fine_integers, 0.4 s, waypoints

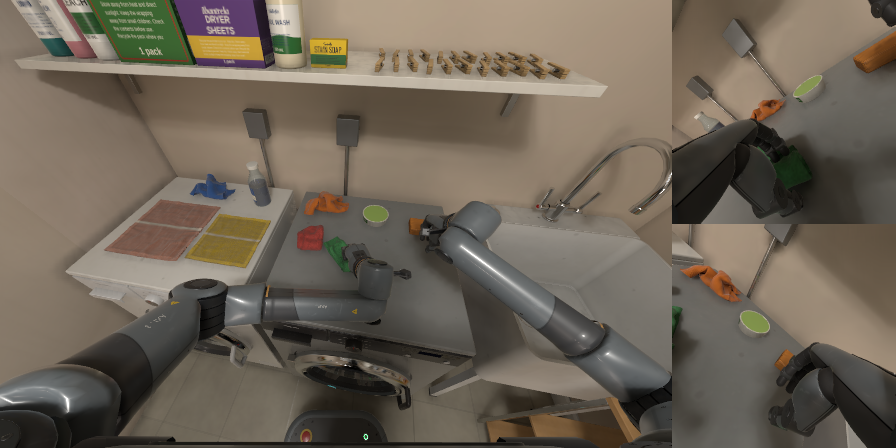R 559 -273 958, 1 1 -100, 100 -8 1, 28, tips 17 24 124, 26 69 125, 6 69 125, -15 69 121. L 533 -69 874, 21 5 -98, -95 -23 -21, 52, tips 17 -13 124, 27 -81 125, 6 -82 125, -16 -81 121. Base. Head 0 46. Camera 129 0 1477, 70 0 -72, 0 -100 0
55858,-27286,95827,-23012,-21331,-183,2843,1709,2414,12354,2551,6885,12484,560,6931,12462,-1458,6922,12073,53287,-6888,87407,-23334,18301,-1938,5203,1654,-1285,12385,2664,-8085,12487,560,-8190,12475,-1566,-8132,12124,0,0,0,11,7985

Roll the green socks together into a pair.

55962,-27299,95771,-23005,-21325,-174,2906,1721,2424,12355,2539,6867,12480,560,6876,12480,-1506,6962,12138,53359,-6910,87036,-23233,18232,-1958,4814,1716,-1537,12382,2664,-7887,12486,560,-7971,12475,-1516,-7734,12124,-4,1,-1,9,7986
